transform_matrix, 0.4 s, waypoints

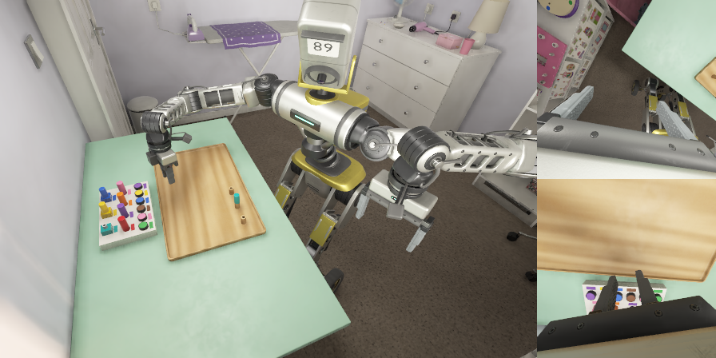R 459 -277 129, 1 0 -100, 9 100 0, 32. L 282 372 297, 0 0 -100, 0 -100 0, 110. Base. Camera 742 462 781, -54 -51 -67, -71 70 3
right matrix: -0.996 0.088 0.008 0.459 0.088 0.996 -0.002 -0.277 -0.008 -0.001 -1.000 0.129; gripper: 0.032
left matrix: 1.000 0.000 -0.001 0.282 0.000 -1.000 0.000 0.372 -0.001 0.000 -1.000 0.297; gripper: 0.110
base: 0.000 0.000 0.000

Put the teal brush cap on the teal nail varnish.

right matrix: -0.996 0.090 0.001 0.363 0.090 0.996 0.005 -0.165 0.000 0.005 -1.000 0.128
left matrix: 1.000 0.000 0.000 0.282 0.000 -1.000 0.000 0.372 0.000 0.000 -1.000 0.297
